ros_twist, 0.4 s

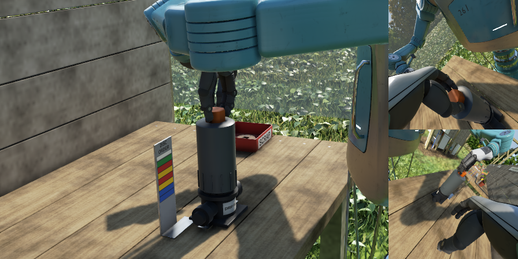R 423 -248 176, 0 0 -100, 25 97 0, 69, tips 15 4 125, 21 88 125, 4 89 125. L 405 6 226, 0 0 -100, 52 86 0, 32, tips 15 -23 124, 22 -69 125, 4 -72 125. Base. Camera 264 1024 509, 17 -94 -30, -98 -17 -5

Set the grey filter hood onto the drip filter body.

right_twist: {linear: {x: 0.000, y: 0.000, z: 0.000}, angular: {x: 0.00, y: 0.00, z: 0.00}}
right_gripper: {position: 0.069}
right_thumb: {thumb_x: 0.000, thumb_y: 0.000, thumb_z: 0.000}
right_index: {index_x: 0.000, index_y: 0.000, index_z: 0.000}
right_middle: {middle_x: 0.000, middle_y: 0.000, middle_z: 0.000}
left_twist: {linear: {x: 0.008, y: 0.005, z: 0.001}, angular: {x: 0.01, y: 0.01, z: -2.01}}
left_gripper: {position: 0.017}
left_thumb: {thumb_x: 0.000, thumb_y: 0.000, thumb_z: 0.000}
left_index: {index_x: 0.000, index_y: 0.000, index_z: 0.000}
left_middle: {middle_x: 0.000, middle_y: 0.000, middle_z: 0.000}
cmd_vel: {linear: {x: 0.000, y: 0.000}, angular: {z: 0.000}}
